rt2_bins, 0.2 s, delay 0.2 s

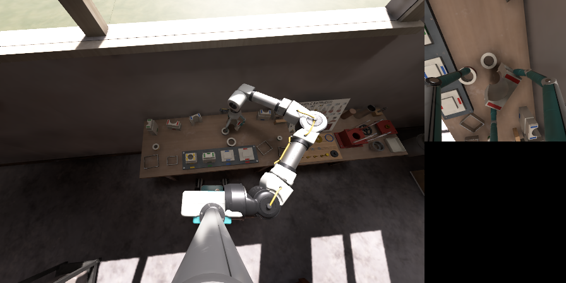R 543 -148 147, 8 -7 -99, 78 -61 11, 114, tips 0 -74 200, 53 25 201, -53 26 201. Base. Camera 47 -7 1060, 36 1 -93, 1 -100 0

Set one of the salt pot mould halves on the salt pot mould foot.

0 113 120 129 127 129 86 110 128 128 128 128 128 128 128 128 128 128 128 128
